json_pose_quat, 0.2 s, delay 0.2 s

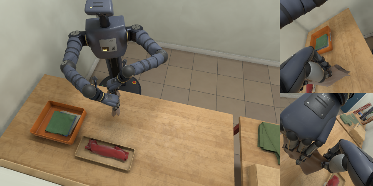R 643 11 259, 0 0 -100, 5 100 0, 0, tips 15 36 126, 22 51 126, 4 49 127, -12 47 121, -28 49 109. L 531 18 259, 0 0 -100, 5 100 0, 1, tips 14 -32 125, 20 -47 125, 4 -48 126, -13 -47 122, -28 -90 109. Base. Camera 1180 106 1219, -53 6 -85, 14 99 -1
{"right": {"position": [0.643, 0.011, 0.259], "rotation": [0.001, 0.026, 1.000, -0.001], "gripper": 0.000, "thumb": [0.015, 0.036, 0.126], "index": [0.022, 0.051, 0.126], "middle": [0.004, 0.049, 0.127], "ring": [-0.012, 0.047, 0.121], "little": [-0.028, 0.049, 0.109]}, "left": {"position": [0.531, 0.018, 0.259], "rotation": [0.002, -0.024, -1.000, 0.000], "gripper": 0.001, "thumb": [0.014, -0.032, 0.125], "index": [0.020, -0.047, 0.125], "middle": [0.004, -0.048, 0.126], "ring": [-0.013, -0.047, 0.122], "little": [-0.028, -0.090, 0.109]}, "base": [0.000, 0.000, 0.000]}

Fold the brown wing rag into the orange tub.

{"right": {"position": [0.643, 0.009, 0.259], "thumb": [0.016, 0.056, 0.119], "index": [0.020, 0.039, 0.122], "middle": [0.005, 0.043, 0.123], "ring": [-0.012, 0.046, 0.121]}, "left": {"rotation": [0.003, -0.024, -1.000, 0.000], "gripper": 0.000, "thumb": [0.016, -0.051, 0.119], "index": [0.020, -0.043, 0.122], "middle": [0.005, -0.042, 0.123], "ring": [-0.013, -0.046, 0.121], "little": [-0.028, -0.091, 0.109]}, "base": [0.017, 0.000, -0.061]}
